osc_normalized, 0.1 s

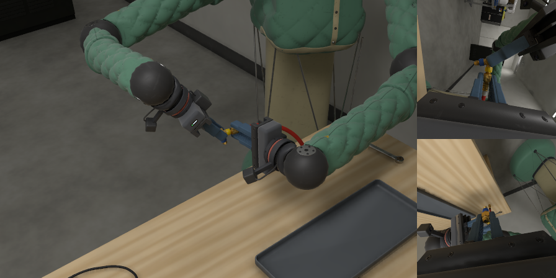R 805 -374 993, -18 63 -76, -96 -27 0, 15. L 794 -333 987, -80 -59 -9, -10 -2 99, 15. Camera 1721 -398 1663, -80 0 -60, 4 100 -5

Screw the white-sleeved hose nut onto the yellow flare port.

[0.000, 0.000, 0.000, 0.000, 0.000, 0.000, 1.00, 0.000, 0.003, 0.000, 0.028, -0.063, 0.000, 1.00]
